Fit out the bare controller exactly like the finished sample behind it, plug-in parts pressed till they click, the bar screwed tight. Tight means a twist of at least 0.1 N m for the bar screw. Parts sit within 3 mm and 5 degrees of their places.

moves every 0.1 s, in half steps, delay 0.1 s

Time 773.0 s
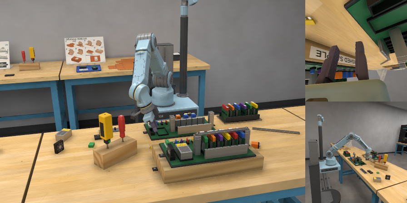C520 R502655585539592495513500599031e489560655

R485528427502520512500
R489532449501516510500
R491530467501512508500
R494520483499508504500
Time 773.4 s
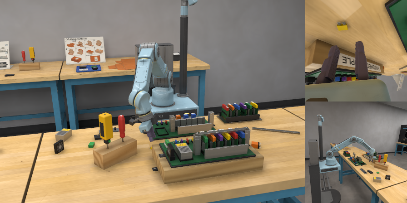C520 R499661571531595492526499596031e493571645

R499510492499504503500
hold
hold
hold
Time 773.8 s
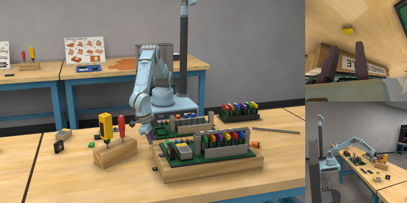C520 R498663569529595491529500596031e494573643

R502516499500512500500
R506534498500524500500
R508540497500518500500
R507536495
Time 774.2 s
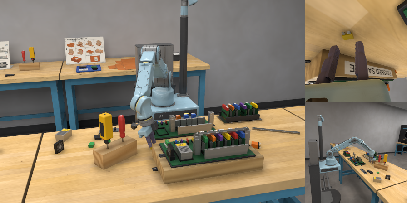C520 R499667569528595488539500592031e495574643

R504522494
R502510493
hold
R499506498500500500470
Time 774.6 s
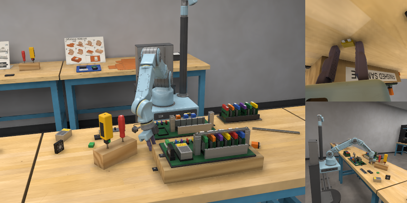C520 R500671568528595488540500592030e495576641

hold
hold
hold
hold
